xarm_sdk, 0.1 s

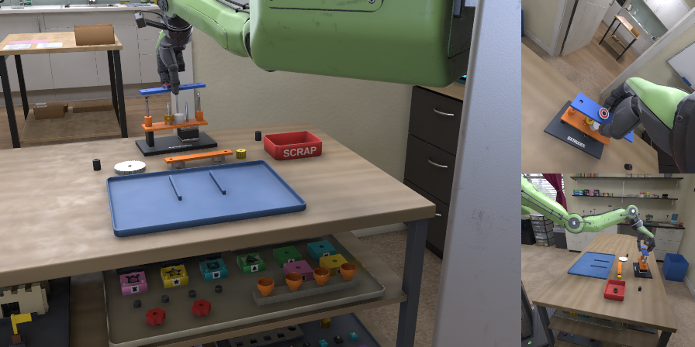R 676 -444 1003, -5 -6 -100, 82 -57 0, 27, tips 15 25 124, 24 66 126, 6 67 125, -10 42 56. Base. Camera -135 445 1245, 51 -78 -36, -84 -54 -1
arm.set_servo_cartesian([676.1, -443.7, 1002.8, -179.8, 4.5, 55.3])
arm.set_gripper_position(242)
arm.move_thumb(15.0, 24.6, 124.2)
arm.move_index(23.9, 66.5, 126.1)
arm.move_middle(6.4, 67.4, 125.1)
arm.move_ring(-9.9, 42.4, 56.0)
base.move(0.0, 0.0, 0.0)

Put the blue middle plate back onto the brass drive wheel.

arm.set_servo_cartesian([676.2, -444.0, 1000.6, -179.8, 4.8, 55.9])
arm.set_gripper_position(110)
arm.move_thumb(16.0, 37.9, 120.8)
arm.move_index(23.1, 58.6, 124.0)
arm.move_middle(5.6, 61.5, 123.3)
arm.move_ring(-9.9, 42.4, 55.9)
base.move(-0.1, 0.0, 0.0)
